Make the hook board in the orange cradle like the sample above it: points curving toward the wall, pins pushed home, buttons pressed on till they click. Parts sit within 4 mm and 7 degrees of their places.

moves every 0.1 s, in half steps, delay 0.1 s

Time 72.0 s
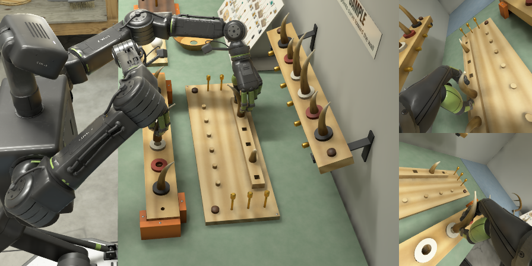C544 R479739510502600496561496421011t514534624i524561625m506558625r490543556l478542551e473674460 L541751553500600501463499593038t515479624i524427625m506427625r490460566l478461559e462707588

hold
R500498496502500500500
R500496494504498500500
R500496494504496500500
R500500496
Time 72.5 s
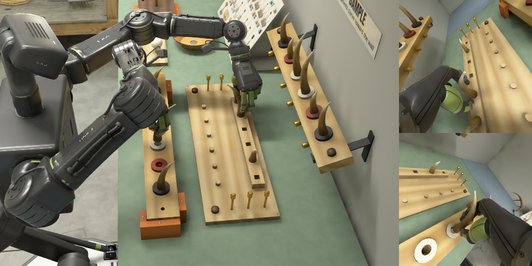C544 R479739509502600497561497421011t514534624i524561625m506558625r490543556l478542551e474674458 L541751553500600501462500593038t515479624i524427625m506427625r490460566l478461559e462707588

R498506498
R498510498
R498510498
hold
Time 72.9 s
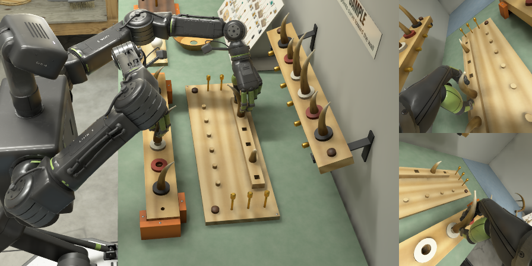C544 R479740509502600498562498422011t514534624i524561625m506558625r490543556l478542551e474675458 L541751553500600501462499593038t515479624i524427625m506427625r490460566l478461559e462707588

hold
R498506496
R498514498
R498516498t502520493i497485494m500491496
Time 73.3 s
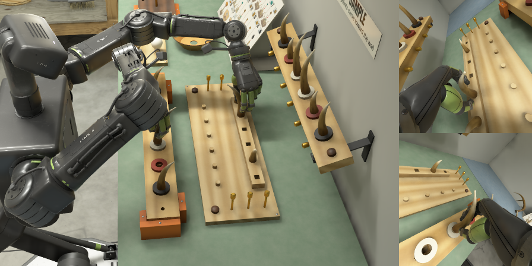C544 R479741509502600498562498422011t515534624i524561625m506558625r490543556l478542551e474675458 L541751553500600501462499593038t515479624i524427625m506427625r490460566l478461559e462707588

R498514498
hold
hold
hold
